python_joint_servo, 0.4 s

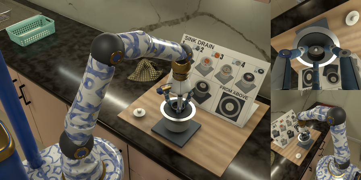R joints 13 19 10 102 -4 59 -50, 501 -37 150, 1 0 -100, 66 75 1, 49, tips 0 -32 146, 29 16 146, -29 17 146. Torso joints 526. Base. Camera -161 -618 954, 47 61 -64, 78 -63 -3
arm.servo_j([0.228, 0.329, 0.179, 1.777, -0.069, 1.030, -0.869])
arm.gripper.move(0.049)
arm.move_thumb(0.000, -0.032, 0.146)
arm.move_index(0.029, 0.016, 0.146)
arm.move_middle(-0.029, 0.017, 0.146)
torso.move(0.526)
base.move(0.000, 0.000, 0.000)

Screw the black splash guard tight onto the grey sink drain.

arm.servo_j([0.113, 0.331, 0.038, 1.768, -0.015, 1.037, -0.104])
arm.gripper.move(0.035)
arm.move_thumb(0.000, -0.003, 0.133)
arm.move_index(-0.007, -0.004, 0.125)
arm.move_middle(0.006, -0.004, 0.126)
